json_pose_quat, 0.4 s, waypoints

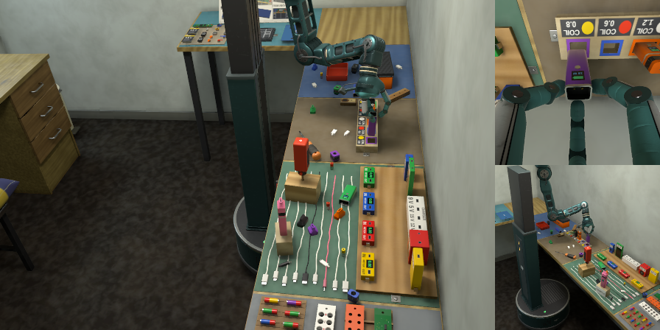R 376 -203 143, 25 -1 -97, 51 85 12, 26, tips 0 -23 152, 22 13 152, -13 7 149. Base. Camera 312 -1774 1148, -21 77 -61, 98 18 -10
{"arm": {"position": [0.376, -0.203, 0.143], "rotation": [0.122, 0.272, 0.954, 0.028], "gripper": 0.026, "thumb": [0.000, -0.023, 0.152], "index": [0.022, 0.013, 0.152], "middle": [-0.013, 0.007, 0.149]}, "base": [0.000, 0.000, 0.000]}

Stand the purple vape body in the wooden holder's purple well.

{"arm": {"position": [0.376, -0.203, 0.133], "rotation": [0.127, 0.273, 0.953, 0.042], "gripper": 0.011, "thumb": [0.000, -0.017, 0.150], "index": [0.014, 0.008, 0.149]}}
